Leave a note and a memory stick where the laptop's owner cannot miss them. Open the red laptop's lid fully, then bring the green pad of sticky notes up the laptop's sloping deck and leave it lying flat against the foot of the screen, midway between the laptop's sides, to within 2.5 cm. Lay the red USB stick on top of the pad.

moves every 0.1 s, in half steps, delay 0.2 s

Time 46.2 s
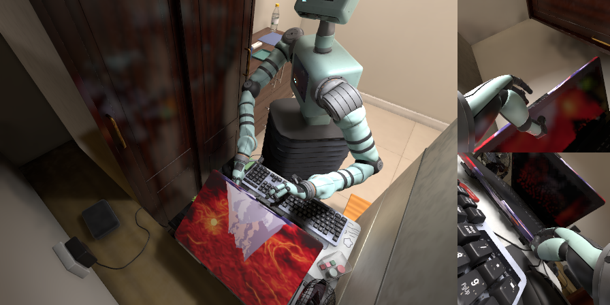C548 R509704382482590459464456418000t527565580i525595601m504534554e530650488 L533654338415537462534593515039t510493599i512421602m505463562e640670389

L490556490497500506500t501507499e462528525
L478536476497502506500e456526500
L475508471499502504500e464518477
Ri499487504 L475482471497498503500e475510465
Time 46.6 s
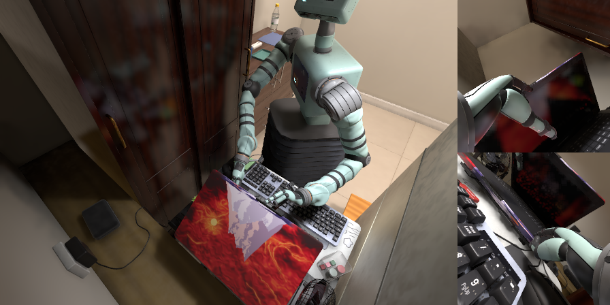C548 R509704382482590459464456418000t527565580i525595601m504534554e530650488 L533667339414532461529595513058t513509604i513414605m505463562e637675402

L474458469500494500500e481502459
L470442468503490494500
Ri498486504 L459434459504486493500i498485496
L452434449504484493500i498481494
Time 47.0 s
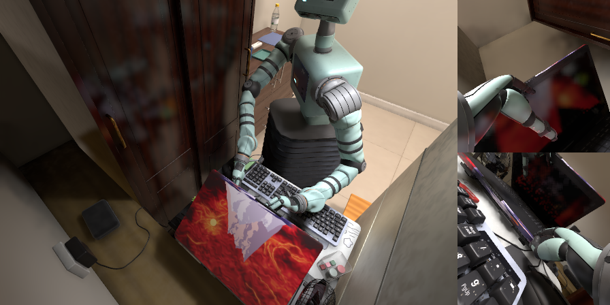C548 R509704382482589459464455418000t527565580i525594602m504534554e530650488 L527662332414531459528595513054t512511603i515425608m505463562e630678395

L443436440505482491500i497478493
Ri499487503 L438442435505480491500i497478492
Ri499486503 L436450431505480491500i496478491
L435454429507482493500i496479490
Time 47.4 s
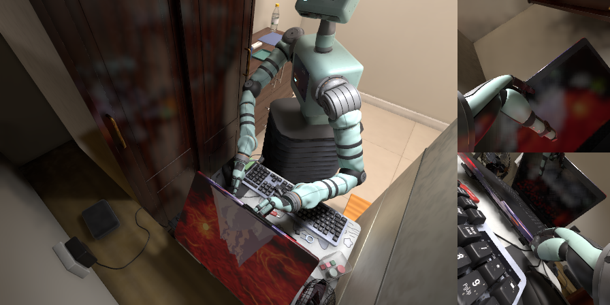C548 R509704382482589459464455418000t527565580i524593602m504534554e531650488 L517650320422537450532593520056t512510603i514420607m505463562e623676380

Ri498487503 L435464427506482494500i496479490
Ri498487503 L435474427506482494500
L436486431507482493500
Ri498486503 L441496438507484493500i499491495
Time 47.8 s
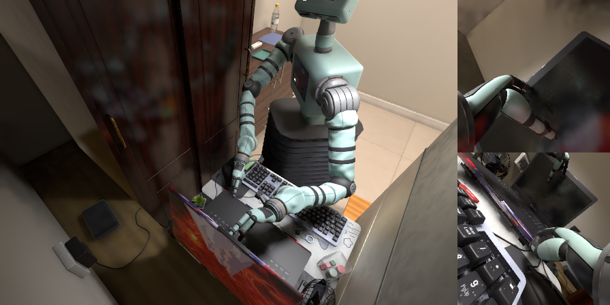C548 R509704382482589459464455418000t527565580i525592602m504534554e530650488 L503643305431543442533590527063t512510603i512407602m505463562e606673365

L452500449507486493500i500496498
L462504458506490494500i501499500
Ri498485504 L472504468504492496500i501501501
L480502478504494496500i501503502
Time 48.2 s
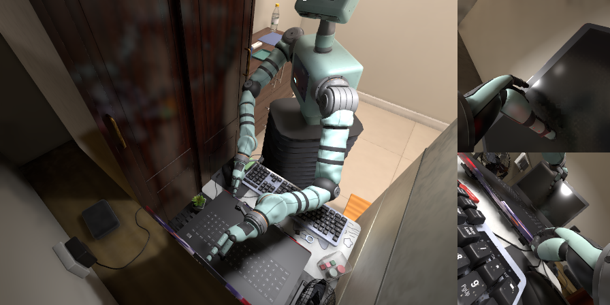C548 R509704382482589459464455418000t527565580i524592601m504534554e530650488 L492643292439547437533588534066t512511603i511401599m505463562e588669360

L488502489i501504502
Ri498486504 Li501506503
Li501507503
Ri498487504 Li501508504
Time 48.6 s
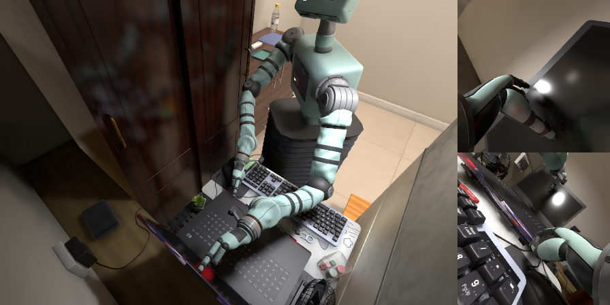C548 R509704382482589459464455418000t527565580i524592602m504534554e530650488 L489643289441548435533588535065t512511603i512403600m505463562e582668359

R500500503 L499504499504500496500i502510504
R504476507511500500500e472460498 L502504510508502488500i502511505
R507448513521500498500 L505506527512506481500i502512505
R503424508527500498500i500500499 L504510545514512474500i501511504e547466459
R497408506531500499500i501507498 L503512561515516470500i500504501
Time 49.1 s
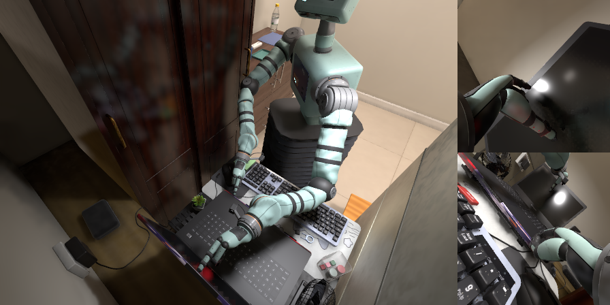C548 R510700383482591464464459416000t527565580i523581605m504534554e528646488 L489643290443553437537585537062t512511603i513409603m505463562e583667358

R493400504531498499500i501509498 L503516569513516469500i499498499
R487400505528500499500i501509498e495398473 L500520575512516467500i499495498
R479400505525500497500i501506498e501430482 L495526581513514466500
R475402506523500497500e503458491 L493530582513514466500
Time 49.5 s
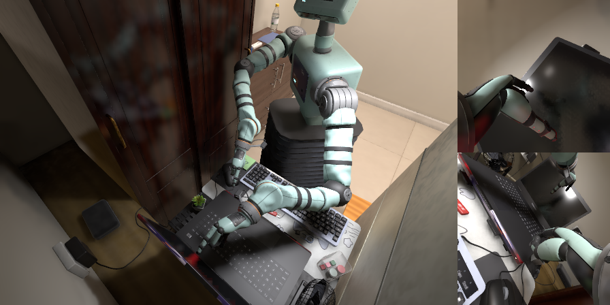C548 R508681384483597484464479409000t527565580i523587604m504534554e520622483 L489648304450570449559571540059t512511603i513415605m505463562e592661351

R472402512518500498500e500470497 L495530589512514467500i500499500
R469402518516498498500e499470499 L498530595512512467500
R469410521511498497500e499460501 L501530598513508469500
R471416522507500498500e500452503 L504532600512506470500
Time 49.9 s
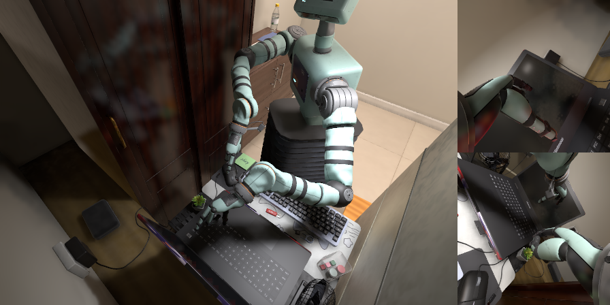C548 R501659386484599500464495407000t527565580i524592602m504534554e519610482 L488656323466585460578549539061t512511603i513411604m505463562e591658348

R472426523506500500500e502446504 L508532602511504474500
R475436523e499456507 L514530602511502477500
R481450520e496476507 L517530601509500479500
R486462517e497484506 L518528600509498481500
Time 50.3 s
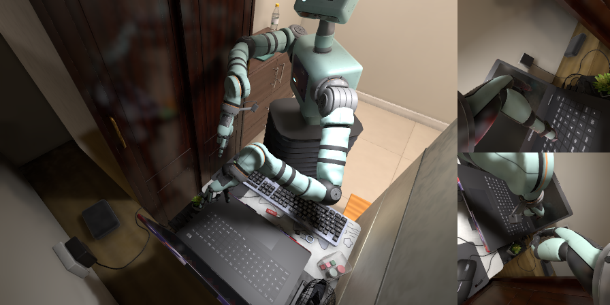C548 R495642391485599506465500406000t527565580i524592602m504534554e519599483 L490665345484593468588529539061t512511603i513411604m505463562e584661352

R490476513503500500500 L521528600510494484500
R499488507 L526528600508492486500
L533526598508490488500
L535524597508488491500
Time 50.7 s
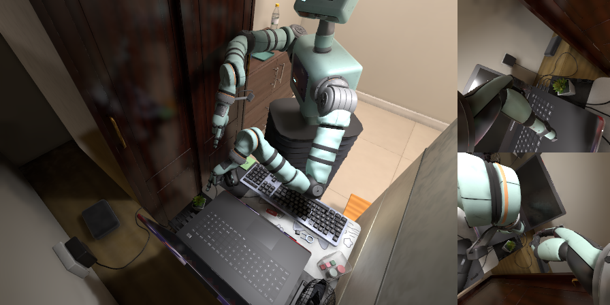C548 R491636393486599507465501406000t527565580i524592602m504534554e518594485 L494671364496596474590515542061t512511603i513411604m505463562e577669363

L538524597508486494500
L542524595508484497500e509540597
L547526592510482498500e522532593
L550526589510480501500e533526590
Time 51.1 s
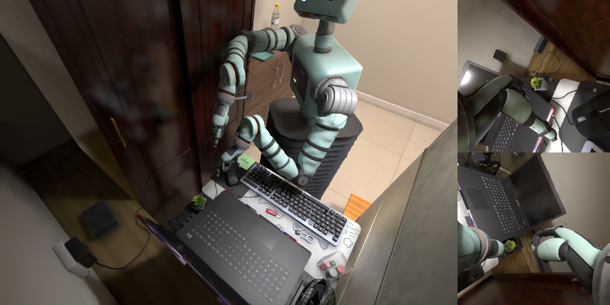C548 R491635394486599507465502406000t527565580i524592602m504534554e518594485 L503678389504598481585506552061t512511603i513411604m505463562e574681384

L552526588510478504500e544518578
L553526584511478505500e550512564
L551528571513478507500
L542532557513480507500
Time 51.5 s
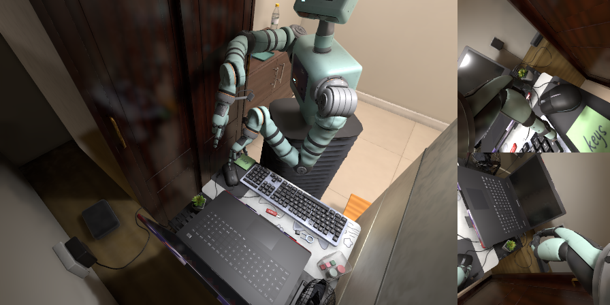C548 R491635393486599507465502406000t527565580i524592602m504534554e518594485 L512684406504599488577504563061t512511603i513411604m505463562e582687403

L531532540510484504500
L522530524509490503500
L512518511507494501500
hold
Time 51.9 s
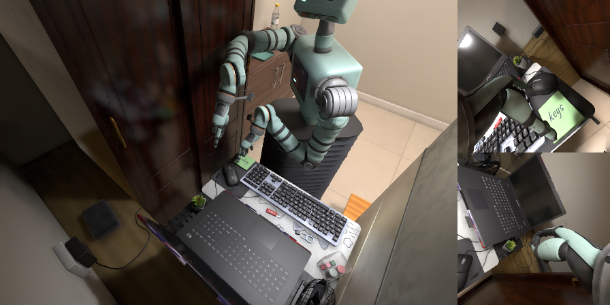C548 R492635394486599507465502406000t527565580i524592602m504534554e518594485 L522692420500600498566502575061t512511603i513411604m505463562e593688410

hold
hold
Lm500500501
Li502500500m499500510
Li503500500m498488529
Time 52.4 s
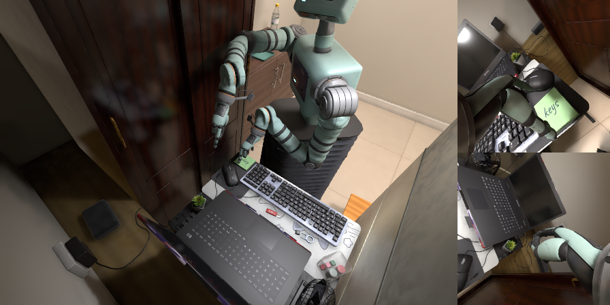C548 R491636393486599507465502406000t527565580i524592602m504534554e518594485 L523694421500600500565500576061t512511603i513411604m505463562e596688410

Li504499500m498469539
L500498503i504499500m499451532
Lm500461515
Lm500476502
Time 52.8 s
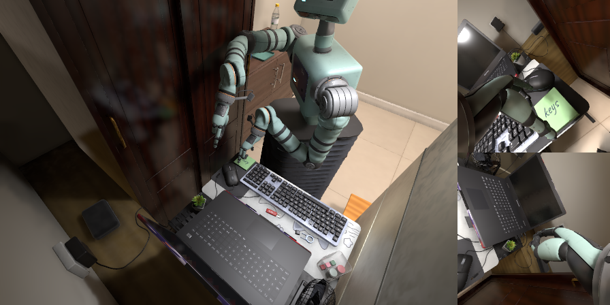C548 R491636393486599507465502406000t527565580i524592602m504534554e518594485 L523694421500600500565500576069t512511603i516411604m503446597e596688410

Lm500489499
hold
L501506501
L503524503
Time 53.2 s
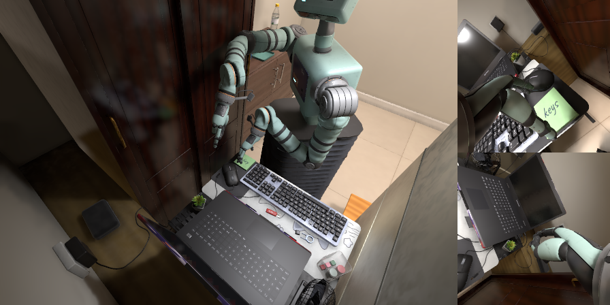C548 R491636393486599507465502406000t527565580i524592602m504534554e518594485 L522694421500600500565500576081t512511603i518411604m503413605e595688410

L502536504e502500463
L500536503
L500532503
L501524501
